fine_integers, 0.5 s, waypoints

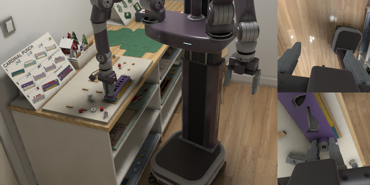R 377 -271 73, 0 0 -100, 4 100 0, 23. L 364 425 340, 0 0 -100, 0 -100 0, 94. Base. Camera 1393 782 1048, -63 -53 -56, -60 80 -7
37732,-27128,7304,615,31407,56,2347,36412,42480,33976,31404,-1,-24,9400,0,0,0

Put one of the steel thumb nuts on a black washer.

37670,-27138,7225,617,31408,49,3447,36420,42464,33968,31403,-1,-27,9400,-17,-30,9
